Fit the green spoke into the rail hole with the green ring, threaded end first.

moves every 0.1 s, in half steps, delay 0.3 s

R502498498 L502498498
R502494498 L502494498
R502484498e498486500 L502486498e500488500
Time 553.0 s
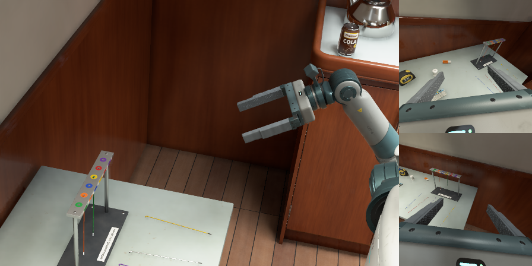C535 R545736593410544496496501600128e662768583 L472746447450549571565467568128e523779349

R502470498e500472500 L502472498e502474500
R502454498e500456500 L502456498e502458500
R504440497e499444504 L504442497e498446500
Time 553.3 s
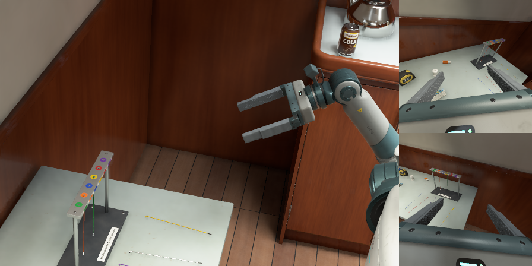C535 R545736593410544496496501600128e662768583 L472745447450549571565467568128e523779349

R504430497e496436509 L504430497e492438502
R502432498e497436507 L502432498e492438502
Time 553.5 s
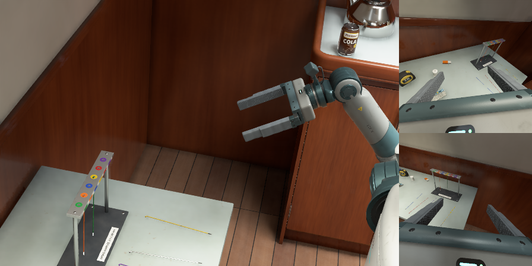C535 R545734593410544496496501600128e662766583 L472744447450549571565467568128e522777349

R502436498e497438505 L502436498e496440501
R502440498e498442502 L502440498e500442500
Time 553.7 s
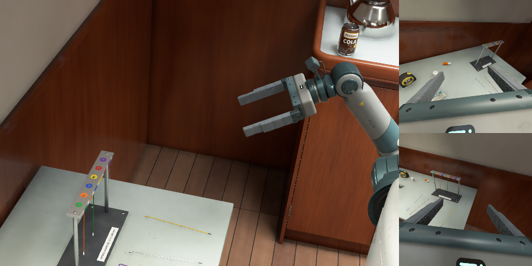C535 R545730593410544496496501600128e662762583 L472740447450549571565467568128e522773349

R502440498e498442500 L502440498e500442500
R502438498e500442500 L502440498e500442500
